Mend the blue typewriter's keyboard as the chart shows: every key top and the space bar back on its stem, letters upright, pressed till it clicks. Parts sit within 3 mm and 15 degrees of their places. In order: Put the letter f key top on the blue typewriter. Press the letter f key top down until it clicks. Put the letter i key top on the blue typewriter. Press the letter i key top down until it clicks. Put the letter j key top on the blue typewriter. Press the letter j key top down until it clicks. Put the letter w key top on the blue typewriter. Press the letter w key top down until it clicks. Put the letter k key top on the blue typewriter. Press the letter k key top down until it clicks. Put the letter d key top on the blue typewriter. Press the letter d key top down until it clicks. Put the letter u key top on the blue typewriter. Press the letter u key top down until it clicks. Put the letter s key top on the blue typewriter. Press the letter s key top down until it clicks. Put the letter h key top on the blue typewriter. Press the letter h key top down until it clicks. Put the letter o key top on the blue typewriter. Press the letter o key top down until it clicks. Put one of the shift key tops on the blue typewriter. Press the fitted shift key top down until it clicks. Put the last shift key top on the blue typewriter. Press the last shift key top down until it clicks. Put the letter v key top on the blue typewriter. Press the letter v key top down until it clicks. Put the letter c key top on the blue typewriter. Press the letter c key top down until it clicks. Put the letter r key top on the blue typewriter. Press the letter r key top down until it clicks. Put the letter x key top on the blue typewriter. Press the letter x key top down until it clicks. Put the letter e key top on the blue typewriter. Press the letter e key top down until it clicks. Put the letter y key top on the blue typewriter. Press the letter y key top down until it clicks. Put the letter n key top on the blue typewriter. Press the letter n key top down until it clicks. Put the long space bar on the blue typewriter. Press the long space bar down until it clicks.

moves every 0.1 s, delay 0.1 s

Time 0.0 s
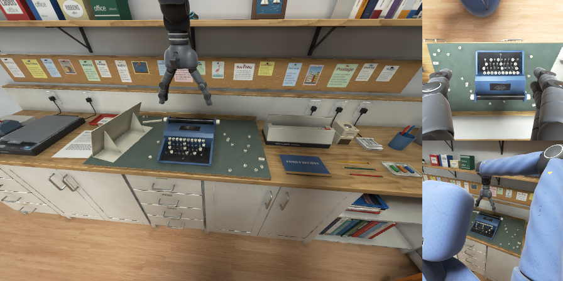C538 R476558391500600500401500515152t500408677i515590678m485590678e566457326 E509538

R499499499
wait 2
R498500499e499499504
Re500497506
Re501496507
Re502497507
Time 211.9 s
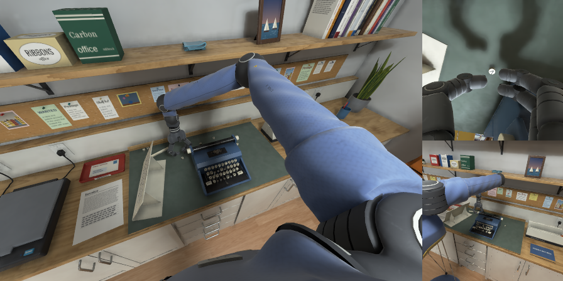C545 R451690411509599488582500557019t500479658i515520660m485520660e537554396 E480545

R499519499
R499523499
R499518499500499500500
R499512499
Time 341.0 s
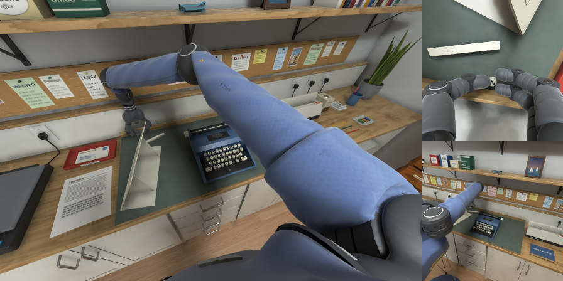C545 R391658424500600500413500450007t500484658i515513659m485515660e488544380 E480545

hold
Ri500499500
hold
R506498500500497500500
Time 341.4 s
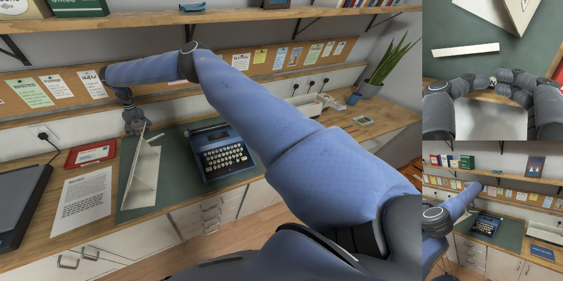C545 R392657424500600500413500450007t500484658i515513659m485515660e489542380 E480545

R516496504499493502500
R525494507498490503500t500502499m500496498e527492512
R531493507498489503500
R535492505499490503500
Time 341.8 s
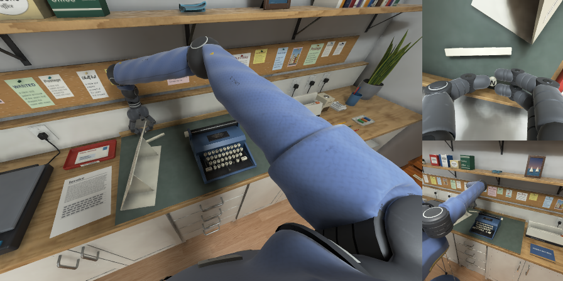C545 R399656426497600498419497441007t500484658i515512659m485515660e496540384 E480545

R540490503500492502500t500503499i500499500
R544489498501494501500
R545489492502497500500
R542487484502500499500e543486508
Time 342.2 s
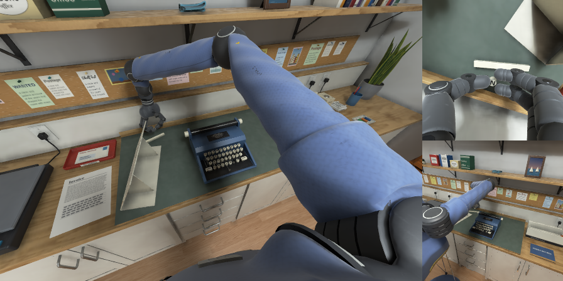C545 R418652426495600500426496433006t500485659i515511659m485515660e521533391 E480545

R537485475502501498500t500502499
R531485468501502498500t500501499i500501500
R527486464501503498500m500497499
R523487461500503498500i500501501
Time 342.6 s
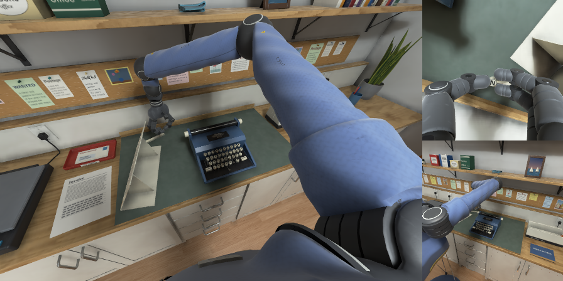C545 R432646415496600503424499435007t500484659i515512659m485514660e537527393 E480545

R518487458500503498500m500498499e514480497
R517486455499503498500e510472494
R518486451499503499500e513477495
R520489451498503499500e517490498
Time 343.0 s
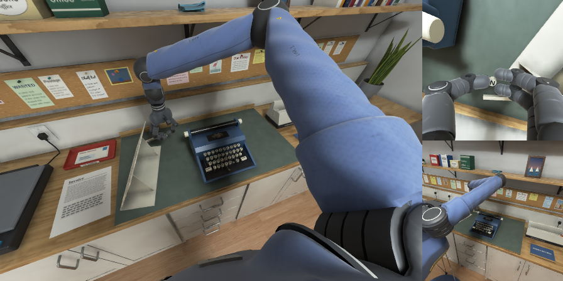C545 R441641397498600504422500438007t500484659i515513660m485514660e545518392 E480545

R521490454498503499500e516494499
R525492455498503498500
R530493457498503498500t500501500
R537495457
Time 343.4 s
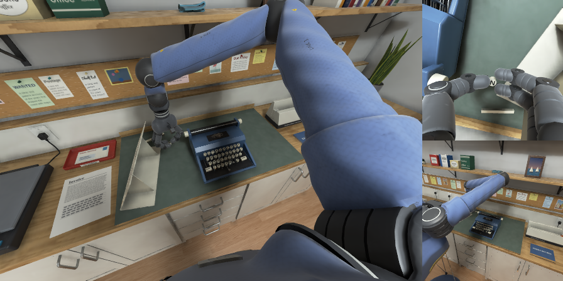C545 R452638379499600502419501441007t500484659i515513660m485514660e553515391 E480545

R543495457498502499500e534498498
R549497463498503499500e541499497
R554500472498503499500i500501500e546502495
R558503482498503499500e554505493
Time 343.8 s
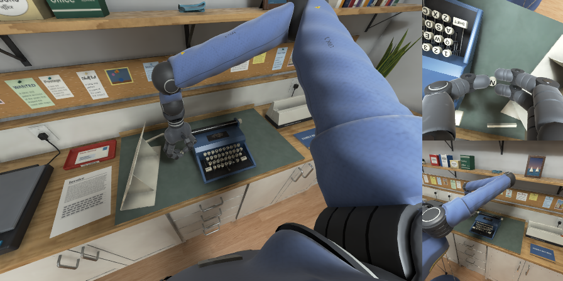C545 R472637364499600501417500444007t500484659i515513660m485514660e570514390 E480545

R561504487499503499500
R562504492
R563505498499502499500t500501499e568512483
R562506503499503499500t500502499i500499500e569511478
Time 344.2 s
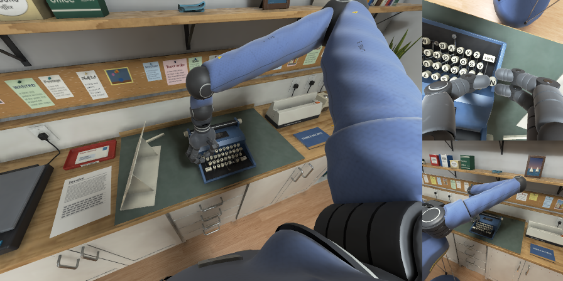C545 R498639361499600500415499447007t500484659i515513660m485514660e597518385 E480545

R561506506
R557508508500502499500
R552512510
R539517510e540518480
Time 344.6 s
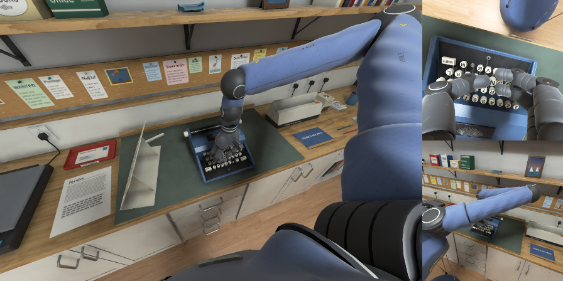C545 R522643365499600500414499449007t500484659i515513660m485514660e624525374 E480545

R525520508500501499500t500501499
R512519505
R504517502
R500511500501500499500
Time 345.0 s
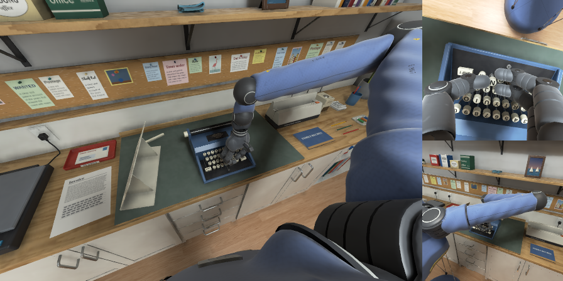C545 R529652368500600499413499450007t500484659i515512660m485514660e630530372 E480545

R500505499
R500500498
hold
R499498499
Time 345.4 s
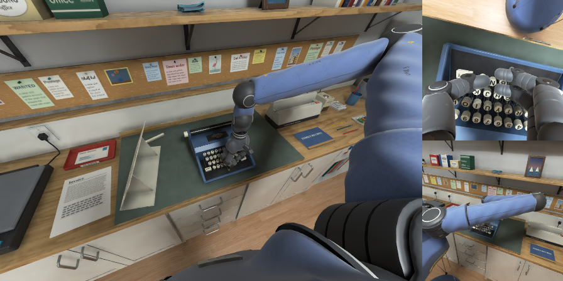C545 R529653368500600500413500450007t500484659i515512660m485514660e629531372 E480545

hold
hold
R498499499
hold
hold
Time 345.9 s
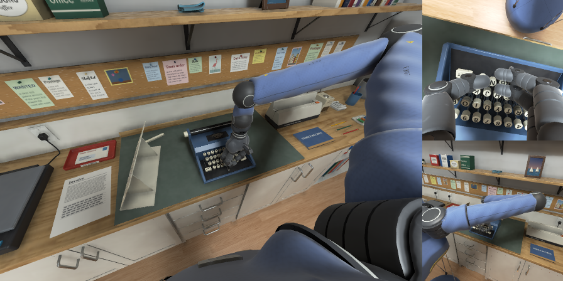C545 R529654368500600500413500450007t500484659i515512660m485514660e629531373 E480545

R499498499
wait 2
R499501499
R500503499
R500503499
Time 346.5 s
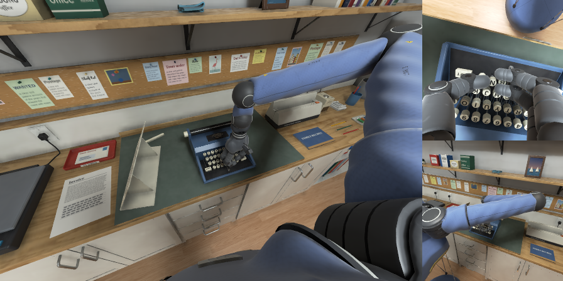C545 R529654368500600500414500450007t500484659i515512660m485514660e629532373 E480545

hold
hold
hold
Rm500499500
Rt500501500m500499500
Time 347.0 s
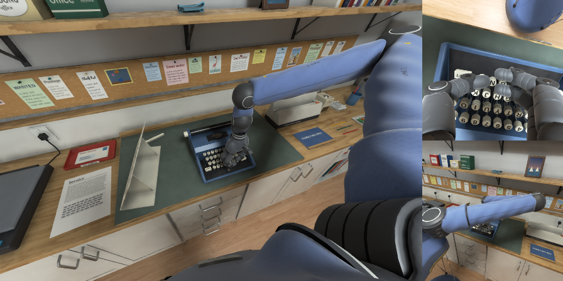C545 R529655368500600500414500450007t500484659i515512660m485514660e629532373 E480545

Rt500498500i500502500m500502500
Rt500497500i500503500m500503500
Rt500495500i500505500m500505500
Rt500495500i500506500m500506500
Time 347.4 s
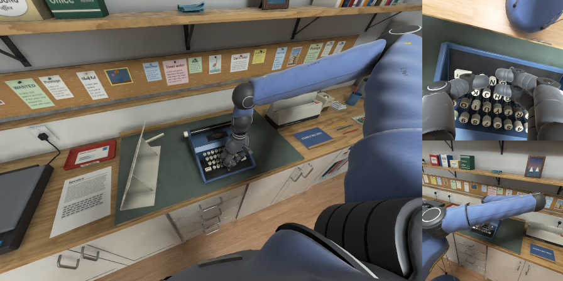C545 R529655368500600500414500450012t500482659i515515660m485517660e629532373 E480545

Rt500497500i500505500m500506500
Rt500498500m500503500
Rm500501500
Rm500499500
R503496499502500497500
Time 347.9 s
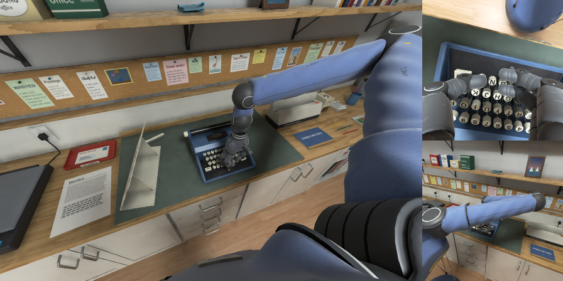C545 R529655368500600500413500450020t500478659i515520660m485521660e629532373 E480545

R509492500504500493500
R511491500505500491500m500499500e482486508
R510494500504500492500e484484506
R507501499503500495500e487487504
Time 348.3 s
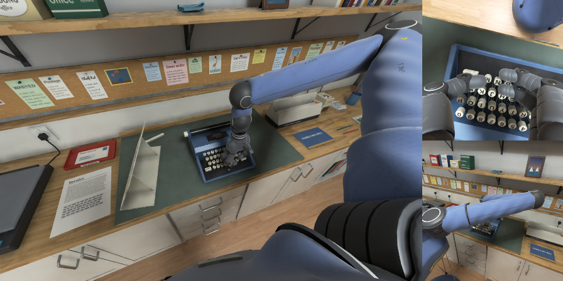C545 R533653368509599505414510450020t500478659i515520660m485520660e622527376 E480545

R504507499e492494502
R501509499e494497502
R499507499e499503501
R500505499500500499500
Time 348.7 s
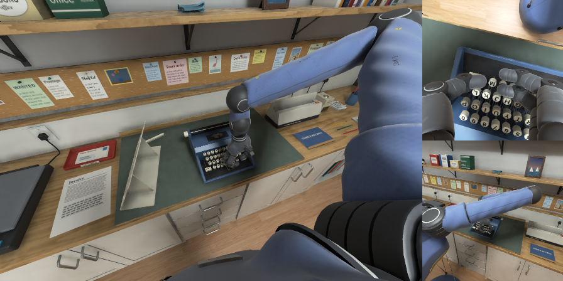C545 R534655369511599507414514450019t500478659i515520660m485518658e620524377 E480545

Rm500503503
Rm500503505
Rm500504505
Rm500504506
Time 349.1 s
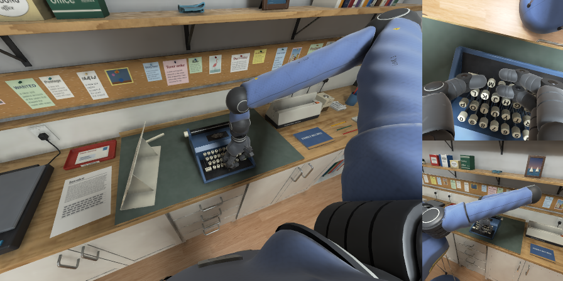C545 R534655369512599507414514450019t500478659i515520660m485518657e620524377 E480545

R501500499m500505507
R500493499
R500488499498500502500m500506506
R500485499496500507500
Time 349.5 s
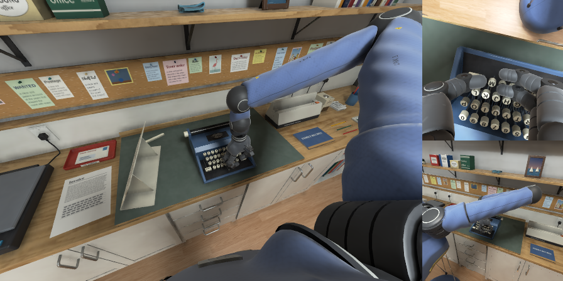C545 R534653369511599507414513450020t500478659i515520660m485521662e622523375 E480545

R497480498495497508500m500499499
R488474496496492506500m500497497
R470472495498485503500e489482503
R452475495498477501500m500498498e464476517
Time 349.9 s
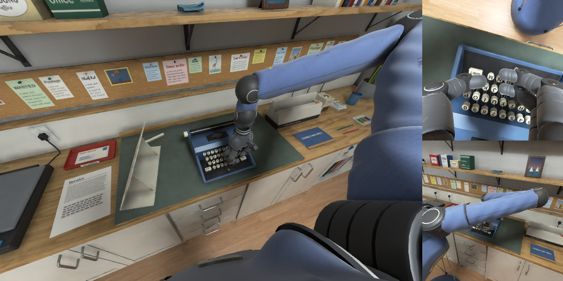C545 R532646368502600502416503445021t500478659i515520660m485522662e629523370 E480545

R440478496499472500500m500499499e447479525
R435482497499470501500e441480524
R435485498499470501500
R435486500499469501500
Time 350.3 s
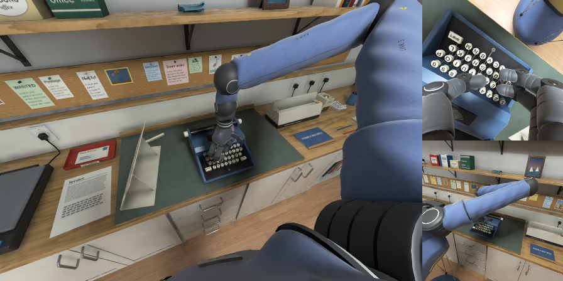C545 R507637367501600500447501415020t500478659i515520660m485520660e601510381 E480545

R434489503500468501500e437488516
R435492510500466501500e440491513
R437494516500465501500e444494510
R439496520500465501500e446496507
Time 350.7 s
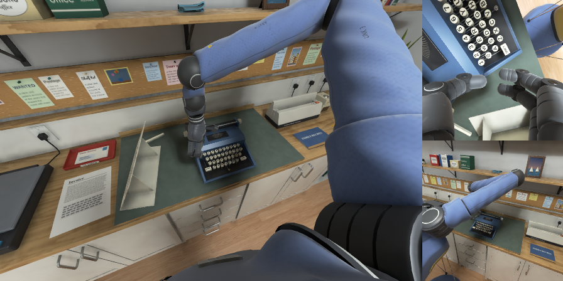C545 R483633369501600500486500401020t500478659i515520660m485520660e580506386 E480545

R443499524501466501500e450497505
R447503531501467501500e454501504
R452506538502467502500e459502502
R454508544502465502500
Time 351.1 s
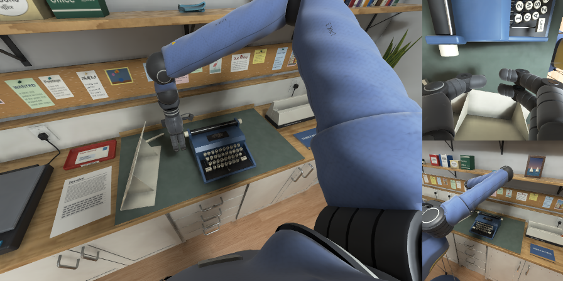C545 R456634381501600500541499409020t500478659i515520660m485520660e552504388 E480545

R460510548502466502500
R467513550502467502500
R473515549502467503500e472507500
R474515546502465503500e470506499
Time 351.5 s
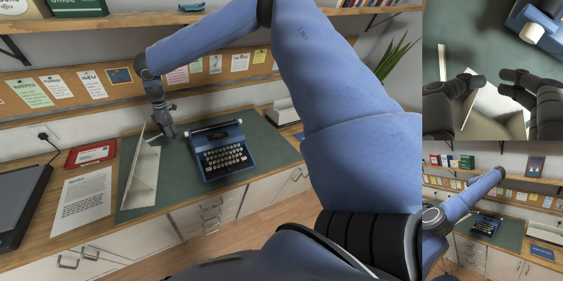C545 R440639401499600500579501439020t500478659i515520660m485520660e538506388 E480545

R473513541502463502500
R473513536502463501500
R473513530502463501500e464515498
R473512522501465500500e467521499
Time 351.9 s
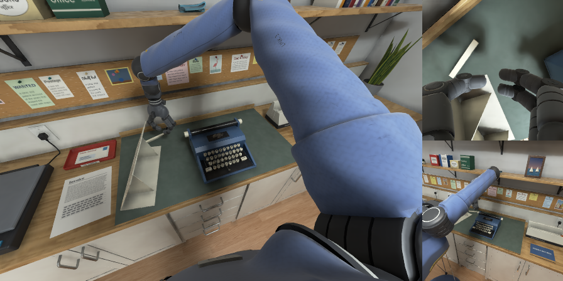C545 R428645417497600500599502488020t500478659i515520660m485520660e522509386 E480545

R474512515501466500500e468523499
R473511511501466500500e466522497
R473510506502466499500e467522496
R475508501502469499500e470519495
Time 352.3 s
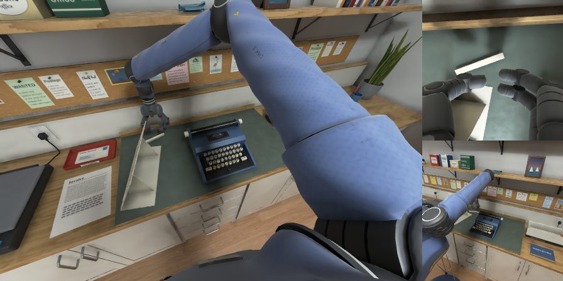C545 R418650423498600498595502532020t500478659i515520660m485520660e512515385 E480545

R479507498502473500500
R483505497501479500500e479509494
R489502498501487500500e486509497
Re493507499
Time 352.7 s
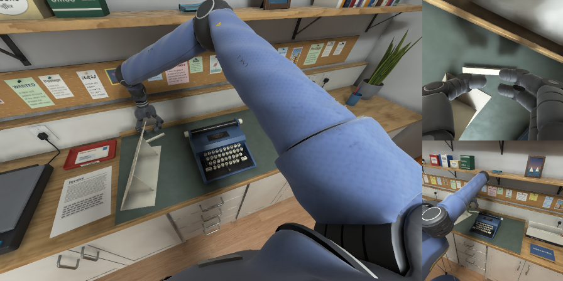C545 R409653423500600499575500566020t500478659i515520660m485520660e502520382 E480545

R500499500501499500500
hold
hold
hold
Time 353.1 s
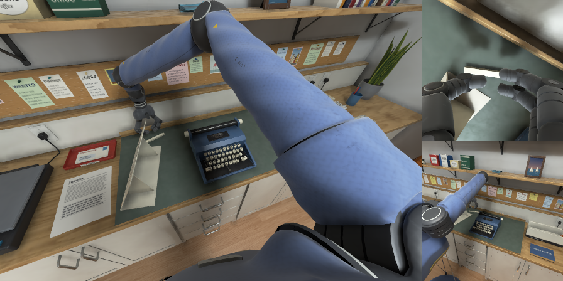C545 R408653423500600500572500570020t500478659i515520660m485520660e501520382 E480545

hold
R500499498
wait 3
Rt500492500i500509500m500508500
Rt500485502i500517504m500517503
